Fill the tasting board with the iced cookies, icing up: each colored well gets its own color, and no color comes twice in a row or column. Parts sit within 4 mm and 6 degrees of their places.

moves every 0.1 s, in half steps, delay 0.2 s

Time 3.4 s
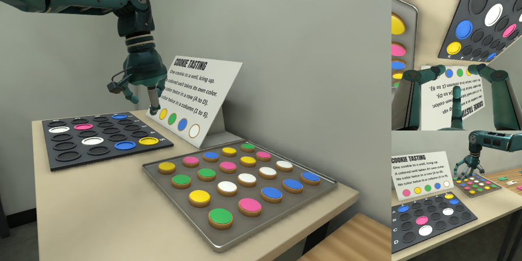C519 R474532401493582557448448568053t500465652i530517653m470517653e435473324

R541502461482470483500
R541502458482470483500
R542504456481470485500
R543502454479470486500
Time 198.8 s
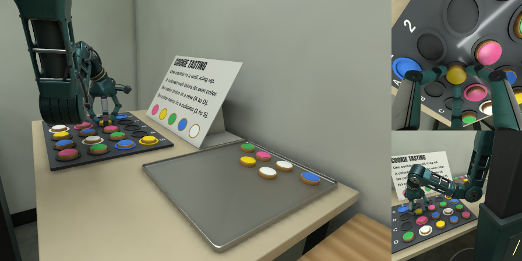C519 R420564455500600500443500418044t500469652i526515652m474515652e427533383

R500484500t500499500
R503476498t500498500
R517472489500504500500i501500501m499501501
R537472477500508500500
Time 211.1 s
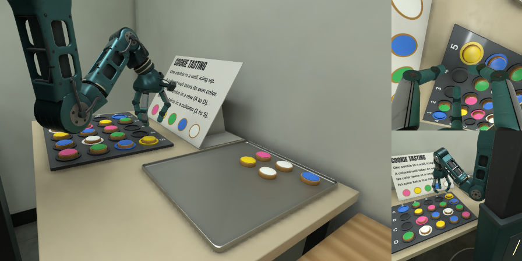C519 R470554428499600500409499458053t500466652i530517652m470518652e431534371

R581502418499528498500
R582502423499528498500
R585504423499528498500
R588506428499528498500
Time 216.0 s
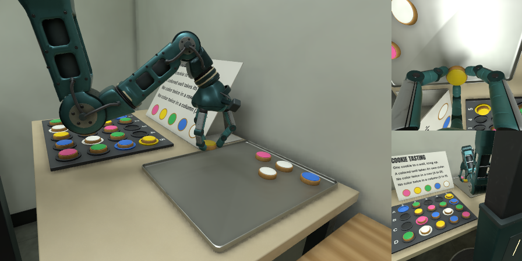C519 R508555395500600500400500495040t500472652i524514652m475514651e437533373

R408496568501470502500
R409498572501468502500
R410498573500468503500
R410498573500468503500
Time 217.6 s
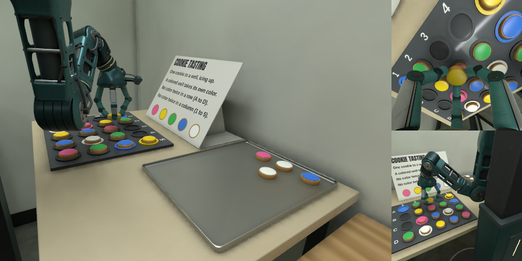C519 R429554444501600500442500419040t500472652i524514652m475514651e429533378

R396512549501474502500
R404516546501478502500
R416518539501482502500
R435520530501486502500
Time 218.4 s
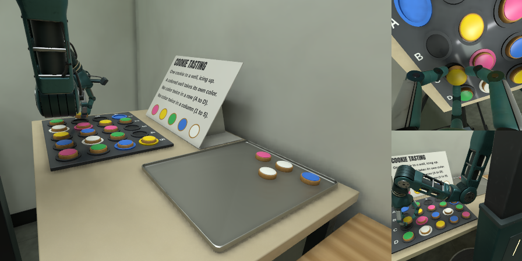C519 R395561459500600500466500406040t500472652i524514652m475514651e419530391

R500504500
hold
hold
hold
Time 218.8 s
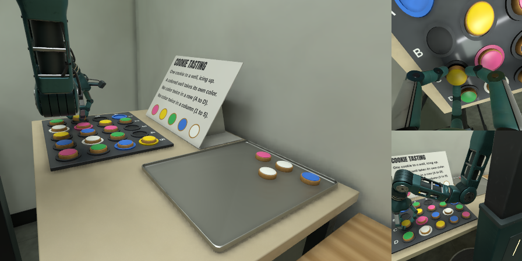C519 R394562460500600500466500406040t500472652i524514652m475514651e419530391

R500506500
R502512499t500506498i493496498m506496498
R502510499t500502499i498499499m502499499
Rt500499500i501500500m499500500
Rt500499500m499501500
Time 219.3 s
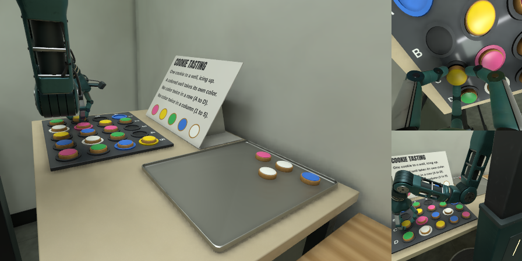C519 R394564460500600500466500406040t500472652i524514652m475514651e419530390

Rt500498500i501501500m499501500
Rm499501500
Rt500498500i502501500m498501500
R500496500t500498500i503502500
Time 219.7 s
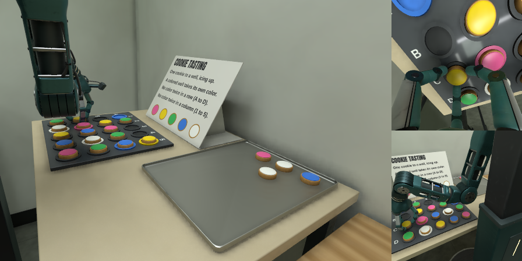C519 R394564460500600500466500406044t500469652i525515652m473515652e419531390

R500492500i502501500
R500484500t500499500i502501500
R504478499t500499500i502501500m499501500
R521472491500504500500t500498500
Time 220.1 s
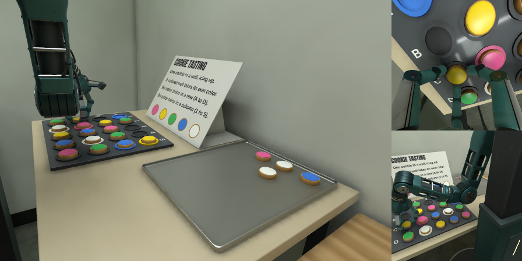C519 R394563460500600500466500406049t500467652i528516652m472516652e419530390

R544472482500508500500i501501501m499501501
R571476468499514498500
R594480458499520498500
R606486452500524500500
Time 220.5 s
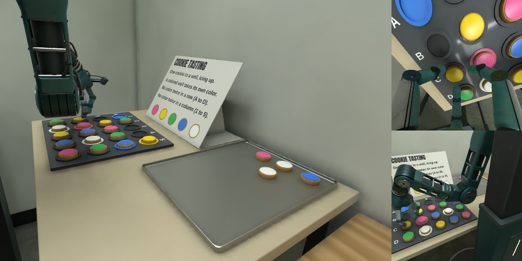C519 R400557457500600500463500407052t500465652i530517652m470517652e422531388

R611490451500524500500
R608494450499526498500
R606494452499528498500
R608496450499530498500
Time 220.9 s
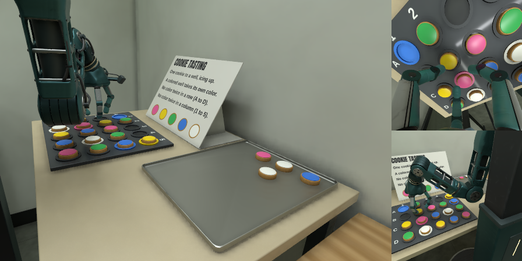C519 R422555448499600501448500414053t500465652i530517653m470517653e429533378

R608498448499530498500
R607498446499532498500
R609498445499532498500
R605500443499534498500
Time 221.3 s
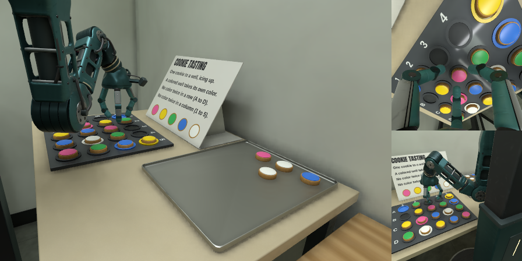C519 R443554437499600500431499427053t500465652i530517653m470517653e431534369

R604502438499534498500
R602502435500534497500
R601500431500534497500
R598502428498534497500
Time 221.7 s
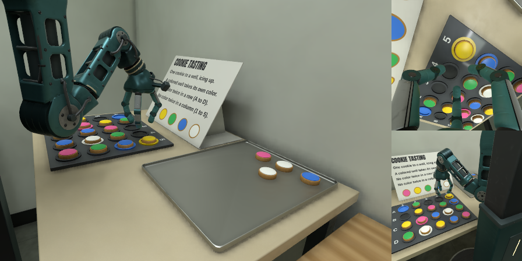C519 R465554425498600500416499445053t500465652i530517653m470517653e429534366

R595502427498534497500
R595504427499534498500
R597504426499532498500
R599504429499530498500
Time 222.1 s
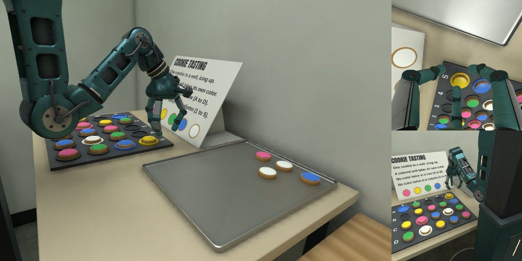C519 R484554411499600501406499467053t500465652i530517653m470517653e429534368

R603504437499528498500
R608506448499524498500
R615506463498520497500
R620506486498516497500
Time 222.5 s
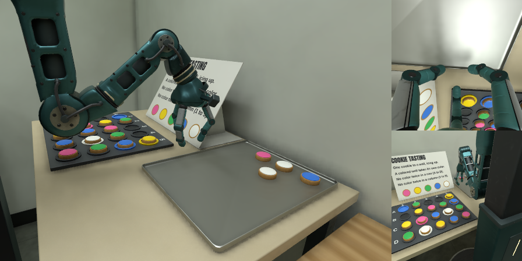C519 R504555397499600501401499487053t500465652i530517653m470517653e439533373

R619506507499512498500
R618508526499510498500
R615508538499508498500
R603508542
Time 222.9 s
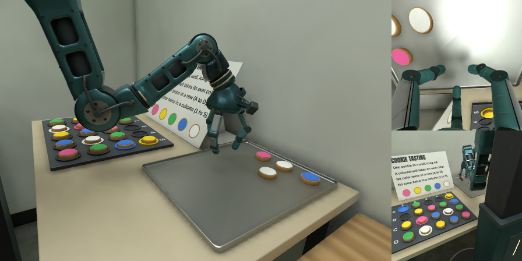C519 R528556395499600500400499498053t500465652i530517653m470517653e458529378

R590510542500504497500
R572510535
R556510530500502497500
R537510522
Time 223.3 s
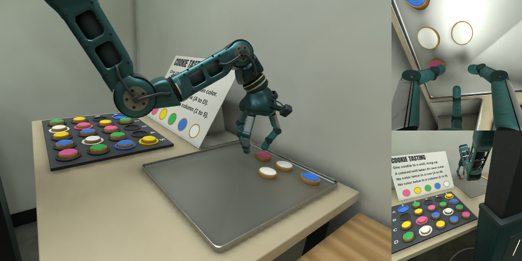C519 R548558403499600500400499502053t500465652i530517653m470517653e473521384

R521510514
R509506506
hold
hold
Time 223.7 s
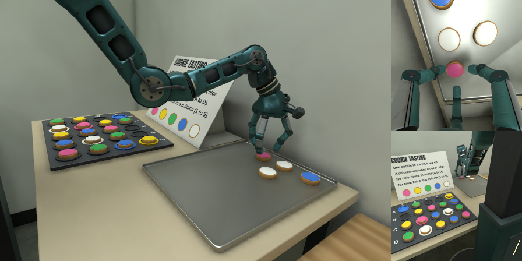C519 R555561406499600500400499502053t500465652i530517653m470517653e477519386

hold
hold
R501514502500502500500
R503528500
R500532500
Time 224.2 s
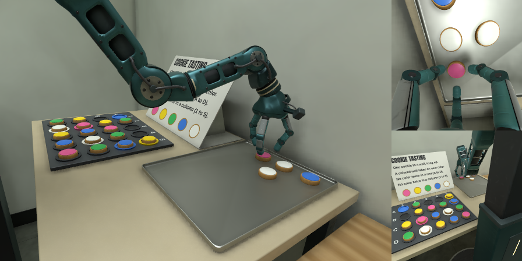C519 R555561406500600500400500502053t500465652i530517653m470517653e477519386

R500522500t500502501i497498500m503498500
R500512500t500504501i495497500m505497500
R500506500t500504500i495497500m505497500
R500502500t500501499i498499499m501499499
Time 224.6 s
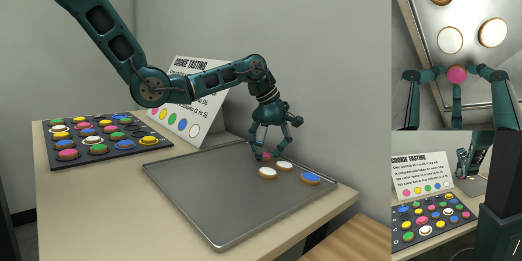C519 R555566406500600500400500503050t500466653i528516653m472516653e476519386

Rt500505499i495497498m505497498
Rt500508498i491495497m509495497
R500498500t500509498i489494496m512493496
R500490500t500508497i489494496
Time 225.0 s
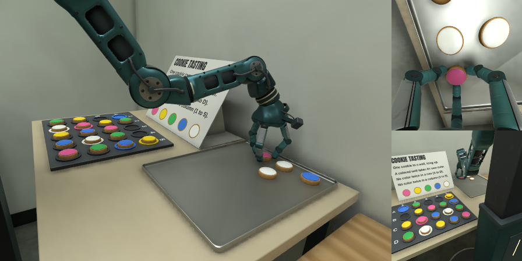C519 R555567406500600500400500503042t500470652i525514652m475514652e476519386

R500478500
R500468500
R500464500
R500476500
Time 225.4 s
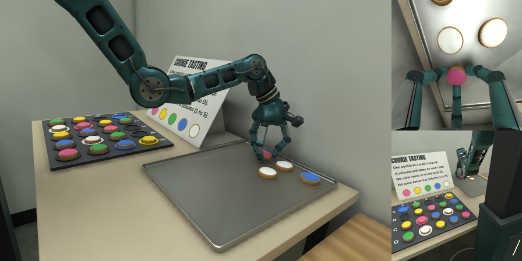C519 R555564406500600500400500503040t500471652i524514652m476514652e476519386

hold
hold
hold
R489494496
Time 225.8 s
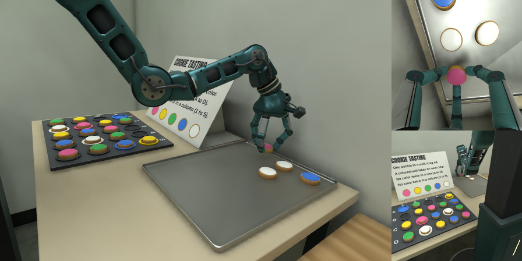C519 R555560406500600500400500503040t500471652i524514652m476514652e477518386

R477486490
R456484478
R437482470
R417486463
R404486460
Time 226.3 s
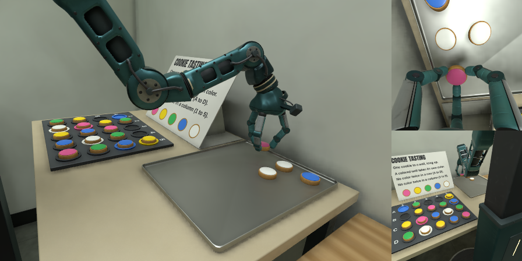C519 R549557404500600500400500503040t500471652i524514652m476514652e471523383

R397490460
R393490466
R390492478
R390494494500496503500
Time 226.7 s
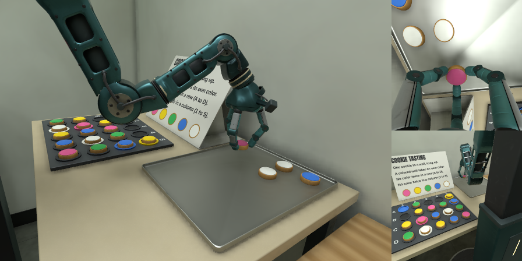C519 R532555396501600500400501503040t500471652i524514652m476514652e459528379

R392498517500492503500
R397498536500488503500
R402498552500484503500
R406500562501480502500
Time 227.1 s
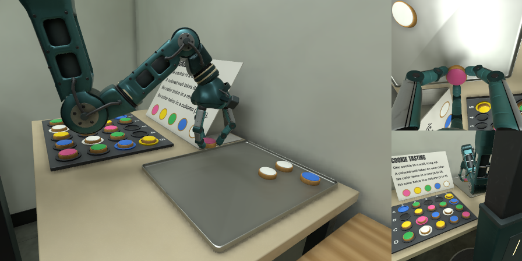C519 R507553396500600500400500500040t500471652i524514652m476514652e438533373

R408502568501478502500
R411504571501478502500
R415506573501476502500
R417508576501474502500
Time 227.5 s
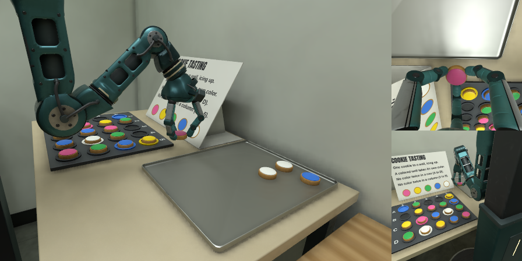C519 R488553408500600500401500486040t500471652i524514652m476514652e430534369

R415510577500474503500
R417514576500476503500
R425518570501478502500i489495496m511495496
R434522563501480502500
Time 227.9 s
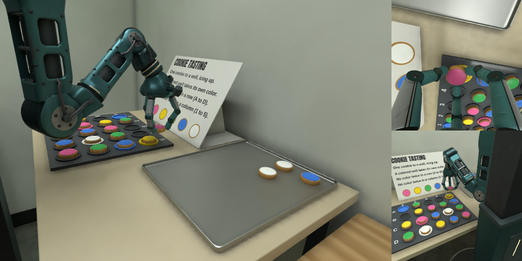C519 R471555422500600499405500469040t500471652i524514652m476514652e430534368

R449524549501484502500i489495496m511495496
R462526536501490502500i489495496m511495496
R480524520i489495496m511495496
R490520510501498502500i489495496m511495496
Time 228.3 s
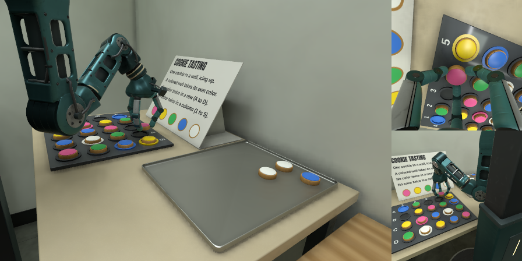C519 R460558433500600499409500458040t500471652i524514652m476514652e431534370

Ri489495496m511495496
Ri489495496m511495496
Ri489495496m511495496
Ri489495496m511495496
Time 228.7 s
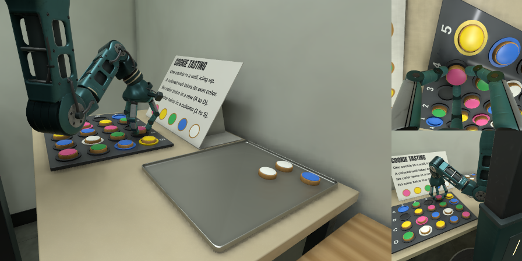C519 R457562436500600500410500456040t500471652i524514652m476514652e431534370

Ri489495496m511495496
Ri489495496m511495496
Ri489495496m511495496
Ri489495496m511495496
R500502500i489495496m512495496
R500508500i489495496m512496496
R502512499t500505498i492496497m509497497
R502510499t500502499i497499499m503499499
Rt500499500i501500500m499500500
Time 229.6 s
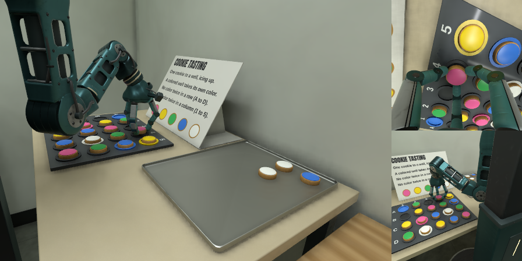C519 R457563436500600500410500456040t500471652i524514652m476514652e431534369

Rt500499500i501501500m499501500
Rt500498500i502501500m498501500
Rt500498500i502501500m498501500
Rt500498500i503502501m498501500
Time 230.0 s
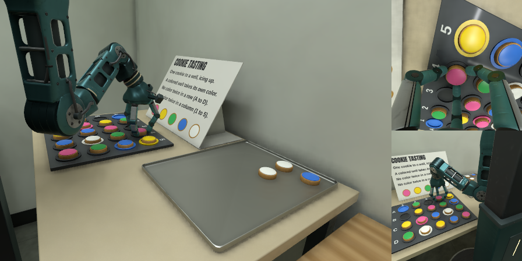C519 R457564436500600500410500456043t500469652i525514652m474515652e431534369

R499498498i504503501m498501500
R499492498i505503501
R500484500
R504476499t500499500m498501500
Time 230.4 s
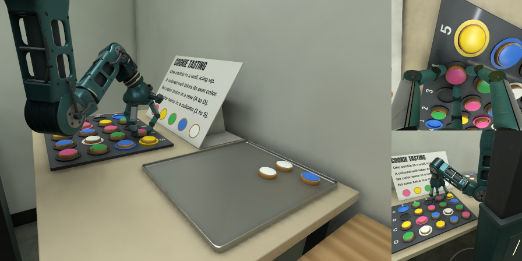C519 R457564435500600500410500456048t500467652i527516652m472516652e431534369

R514470489502502499500
R531468474500506500500t500499500
R552472456500512500500
R571478441500516500500
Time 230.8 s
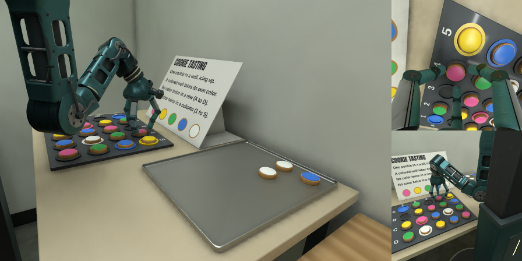C519 R459559434500600501410500457052t500466652i530517652m470517652e431534370

R581484431500520500500
R585488427499520498500
R585494427499520498500
R585498430499520498500
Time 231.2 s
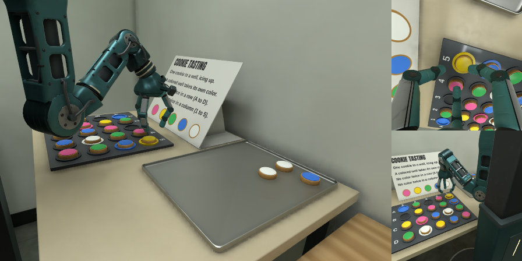C519 R473555422499600501405500468052t500466652i530517652m470517652e430534368

R588498431499520498500
R589500432499520498500
R590500434499518498500
R592502435499518498500
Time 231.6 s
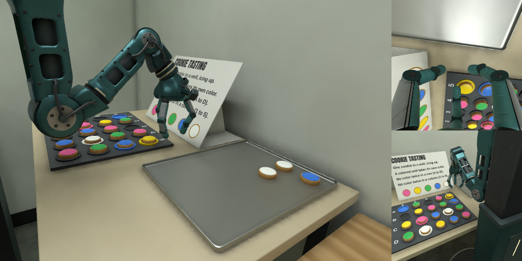C519 R488554409499600501402499480052t500466652i530517652m470517652e430534370

R595504440499520498500
R598506448499520498500
R602506455499520498500
R604506461499520498500
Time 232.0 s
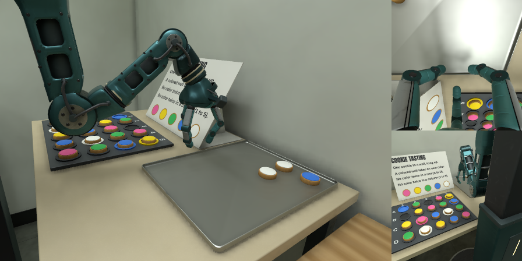C519 R510554395499600501400499495052t500466652i530517652m470517652e443533374

R606508467499520498500
R605510470499520498500
R597512476499518498500
R585512480499514498500
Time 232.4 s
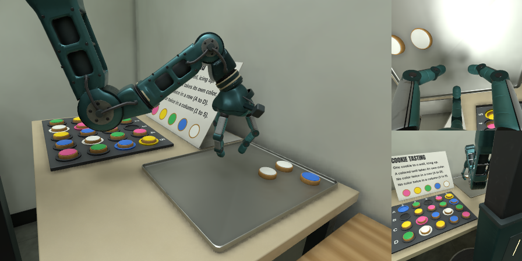C519 R531556387499600501400499509052t500466652i530517652m470517652e459529376

R569512485499512498500
R554512489499510498500
R535512496500506497500
R519512498500504497500
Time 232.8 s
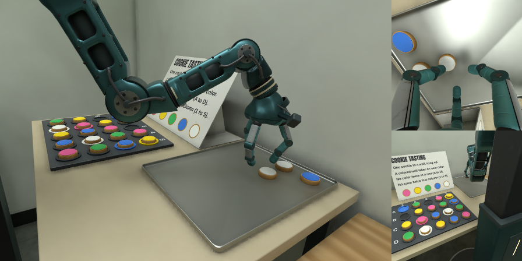C519 R547559382499600500402499519052t500466652i530517652m470517652e471524376

R507508500
hold
hold
hold
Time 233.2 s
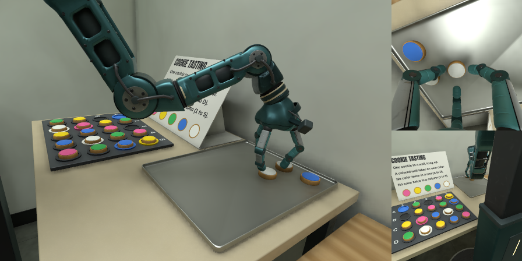C519 R551561382500600500402500522052t500466652i530517652m470517652e472523376

hold
R500514500
R502528499
R499530498
R500522500t500502500i498499500m502499500
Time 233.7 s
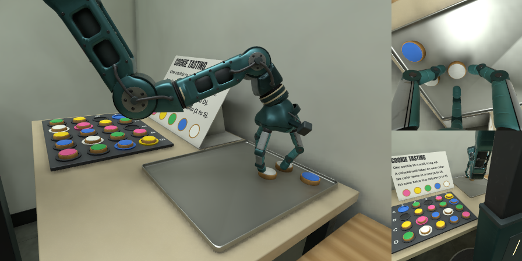C519 R551563382500600500402500522052t500466652i530517652m470517652e471523376

R500512500t500504500i496498500m504498500
R500506500
Rt500504500i496498500m504498500
Rt500501500m503499499
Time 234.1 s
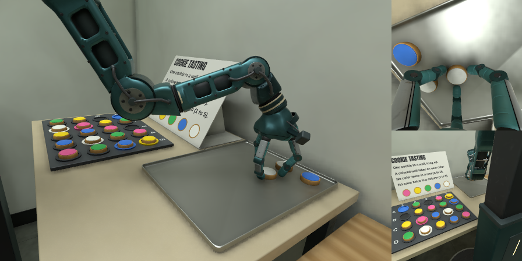C519 R551566382500600500402500522046t500469652i527516652m473516652e470524376

R500500500t500505499i493496498m507496498
R500498500t500508497i489494496m510494496
R500490500
R500478500
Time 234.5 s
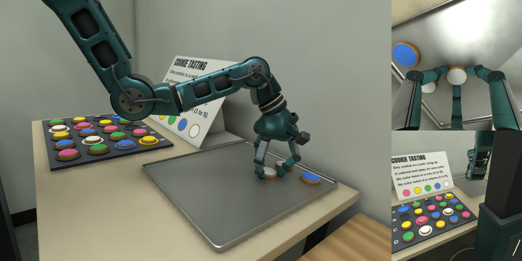C519 R551566382500600500402500522040t500471652i525514652m475514652e470524376

R500468500
R500466500
R500476500
hold
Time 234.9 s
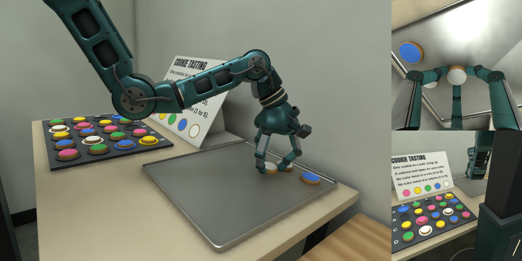C519 R551561382500600500402500522040t500472652i524514652m476514652e471523376

hold
hold
R490494503498498501500
R475488507498494501500
R450486513500488500500
